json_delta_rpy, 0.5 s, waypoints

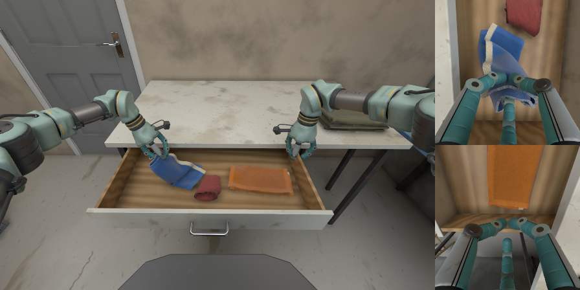R 615 -287 819, 0 0 -100, 87 -50 0, 21, tips 0 -10 147, 9 5 147, -31 18 147. L 626 209 807, 0 -38 -93, -86 -47 19, 10, tips 0 11 147, 10 -5 147, -16 -5 149. Base. Head 0 40. Camera 112 0 1296, 76 0 -65, 0 -100 0

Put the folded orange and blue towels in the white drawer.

{"right": {"position": {"x": 0.1, "y": 0.0, "z": 0.0}, "thumb": {"thumb_x": 0.0, "thumb_y": 0.2, "thumb_z": -0.1}, "index": {"index_x": 0.5, "index_y": 0.2, "index_z": 0.4}, "middle": {"middle_x": -0.2, "middle_y": 0.2, "middle_z": 0.0}}, "left": {"position": {"x": -15.5, "y": 82.0, "z": -76.8}, "rotation": {"roll": 0.1, "pitch": -0.2, "yaw": 0.1}, "grip": 0.00, "thumb": {"thumb_x": 0.0, "thumb_y": -1.2, "thumb_z": -0.5}, "index": {"index_x": -1.1, "index_y": -0.6, "index_z": -0.5}, "middle": {"middle_x": 15.1, "middle_y": 4.4, "middle_z": -6.9}}, "base": {"forward": -0.1, "left": 0.0, "turn_left": 0.0}, "head": {"pan": 0.2, "tilt": 0.1}}
